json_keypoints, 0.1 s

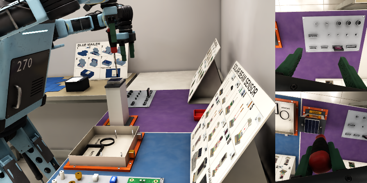R 420 94 350, 3 2 -100, -36 93 1, 29. L 416 330 239, 1 1 -100, 26 97 1, 75. Base. Camera 723 -927 428, -21 94 -28, 98 19 -9
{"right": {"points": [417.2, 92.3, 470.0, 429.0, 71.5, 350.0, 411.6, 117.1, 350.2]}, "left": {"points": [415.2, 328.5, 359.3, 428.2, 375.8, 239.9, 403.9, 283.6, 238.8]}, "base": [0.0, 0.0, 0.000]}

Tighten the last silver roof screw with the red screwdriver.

{"right": {"points": [418.4, 91.1, 469.1, 427.6, 87.0, 349.0, 413.2, 101.3, 349.2]}, "left": {"points": [415.1, 328.2, 358.7, 428.1, 375.7, 239.4, 403.6, 283.5, 238.1]}}
